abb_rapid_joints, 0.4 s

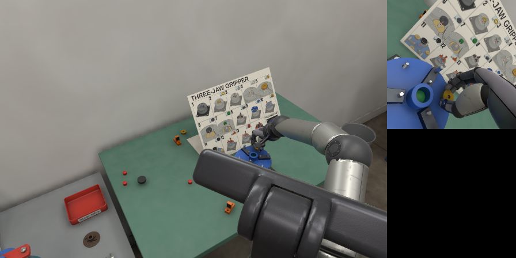R joints 132 33 12 77 -31 -24 -8, 624 -285 963, 0 0 -100, 99 12 0, 17, tips 12 28 104, 20 55 104, 6 59 105, -8 36 47. Torso joints 752. Base. Camera -77 108 1721, 75 -16 -64, -25 -97 -5
MoveAbsJ [132.3,33.1,12.3,76.6,-30.7,-23.7,-8.2], vmax, fine, tool0;
g_MoveTo 16.6;
Set_thumb [12.2,27.5,103.6];
Set_index [19.8,54.6,103.6];
Set_middle [6.2,58.8,105.4];
Set_ring [-8.2,36.0,46.6];
Set_torso [752.4];
Set_base [0.0,0.0,0.0];

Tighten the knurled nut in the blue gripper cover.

MoveAbsJ [134.1,12.0,-6.7,80.7,-21.7,-16.7,22.8], vmax, fine, tool0;
g_MoveTo 1.2;
Set_thumb [15.0,51.6,92.6];
Set_index [18.6,51.0,102.4];
Set_middle [4.5,39.3,97.0];
Set_ring [-8.2,35.6,46.9];
Set_base [-0.1,-0.1,0.0];
